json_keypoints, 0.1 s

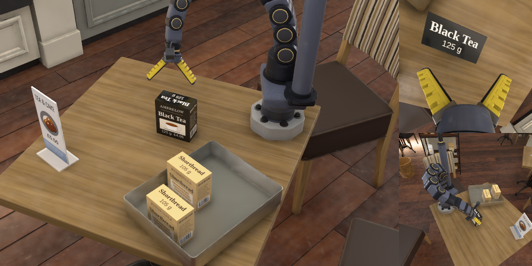R 322 -3 894, 5 35 -93, 99 -11 1, 88. Camera 193 1267 1776, 3 -76 -65, -100 -4 1
{"arm": {"points": [316.6, -45.7, 1006.3, 268.8, 2.8, 893.8, 375.8, -9.5, 894.6]}}

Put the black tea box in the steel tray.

{"arm": {"points": [344.1, -29.4, 1017.1, 287.7, 2.7, 902.7, 394.8, 13.8, 903.7]}}
